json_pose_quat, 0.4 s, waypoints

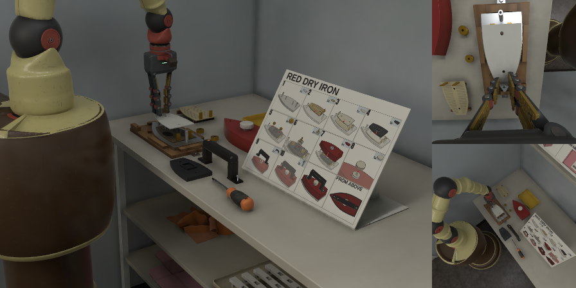R 462 57 90, 1 0 -100, -99 16 -1, 21. Base. Camera -667 -1412 701, 63 68 -37, 74 -68 1
{"arm": {"position": [0.462, 0.057, 0.090], "rotation": [0.004, -0.648, 0.762, -0.001], "gripper": 0.021}, "base": [0.000, 0.000, 0.000]}

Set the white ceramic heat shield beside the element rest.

{"arm": {"position": [0.476, 0.059, 0.110], "gripper": 0.000}}
